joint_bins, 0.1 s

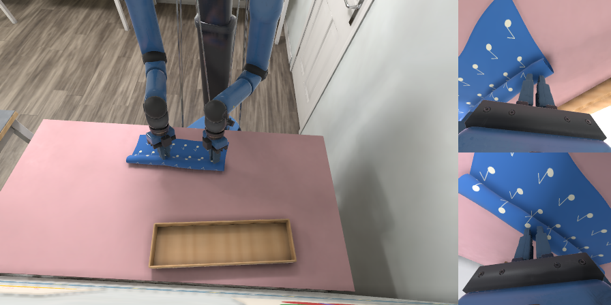R joints -27 -2 106 -4 -89 -32, 448 -51 827, 27 5 -96, -82 53 -21, 12. L joints -16 -11 117 -7 -92 -23, 413 150 837, 27 5 -96, 58 79 20, 12. Torso joints 697. Camera 826 288 1624, -50 -10 -86, -26 97 4

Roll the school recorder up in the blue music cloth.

127 126 129 127 128 131 33 130 132 123 129 129 126 31 128
